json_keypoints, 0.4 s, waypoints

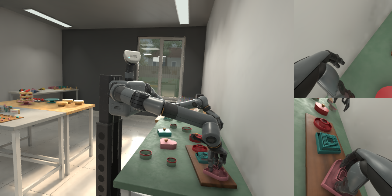R 695 -261 52, -1 -1 -100, 42 91 -1, 38, tips 17 17 123, 26 72 125, 6 72 125, -13 41 61. L 659 258 112, 1 0 -100, -99 17 -1, 83, tips 16 3 123, 28 -96 125, 6 -97 125, -13 -40 67. Base. Camera 691 -1133 481, -39 91 -13, 92 40 5
{"right": {"points": [695.5, -259.4, 171.6, 682.6, -287.0, 51.9, 707.2, -234.1, 51.3], "thumb": [17.3, 17.5, 123.3], "index": [25.8, 72.3, 125.0], "middle": [5.6, 72.3, 124.7], "ring": [-13.3, 41.1, 61.1]}, "left": {"points": [657.7, 258.6, 231.6, 608.2, 267.2, 111.0, 709.9, 249.5, 112.2], "thumb": [16.3, 3.3, 123.0], "index": [28.1, -96.3, 124.9], "middle": [5.6, -96.6, 124.5], "ring": [-13.1, -40.3, 66.8]}, "base": [0.0, 0.0, 0.000]}

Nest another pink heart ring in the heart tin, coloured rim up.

{"right": {"points": [695.7, -259.4, 171.4, 682.4, -288.6, 51.7, 707.8, -232.6, 51.0], "thumb": [17.2, 16.3, 123.4], "index": [25.9, 74.8, 125.1], "middle": [5.6, 74.7, 125.1], "ring": [-13.3, 41.1, 60.1]}, "left": {"points": [612.6, 303.6, 227.2, 558.2, 313.0, 106.6, 669.7, 293.7, 107.9], "thumb": [17.3, 8.3, 123.0], "index": [28.1, -101.3, 124.9], "middle": [5.6, -101.6, 124.5], "ring": [-13.1, -40.3, 66.6]}, "base": [0.1, 0.0, 0.000]}
